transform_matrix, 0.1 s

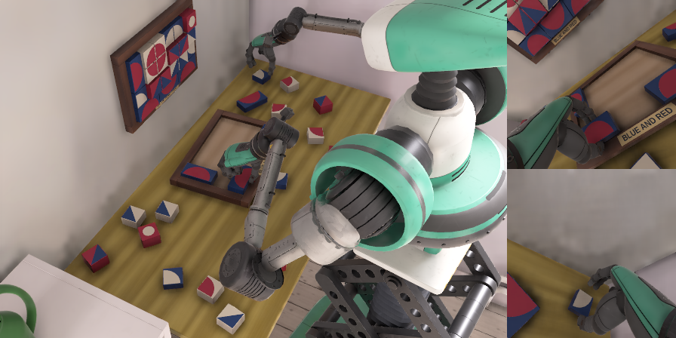R 674 -356 47, 0 1 -100, 100 -3 0, 56, tips 15 11 125, 23 82 126, 7 83 126, -10 40 66, -22 39 59. L 436 45 38, 0 0 -100, -96 -28 0, 39, tips 16 -19 125, 24 -72 126, 7 -72 125, -10 -42 56, -22 -42 51. Base. Camera -163 788 1045, 42 -56 -72, -79 -61 1
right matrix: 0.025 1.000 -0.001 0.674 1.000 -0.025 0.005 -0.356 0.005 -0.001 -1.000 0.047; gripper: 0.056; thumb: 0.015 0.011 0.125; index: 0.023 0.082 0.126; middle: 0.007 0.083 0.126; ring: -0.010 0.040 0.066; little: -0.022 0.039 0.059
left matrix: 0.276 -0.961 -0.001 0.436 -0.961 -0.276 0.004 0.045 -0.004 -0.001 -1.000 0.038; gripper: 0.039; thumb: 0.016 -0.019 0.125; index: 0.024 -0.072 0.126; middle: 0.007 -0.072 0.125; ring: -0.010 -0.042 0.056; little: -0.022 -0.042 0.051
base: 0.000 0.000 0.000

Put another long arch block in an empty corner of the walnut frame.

right middle: 0.006 0.083 0.126; little: -0.021 0.039 0.058
left matrix: 0.276 -0.961 0.000 0.435 -0.961 -0.276 0.004 0.046 -0.004 -0.001 -1.000 0.037; gripper: 0.024; thumb: 0.017 -0.033 0.122; index: 0.023 -0.066 0.124; middle: 0.006 -0.066 0.123; ring: -0.011 -0.042 0.056
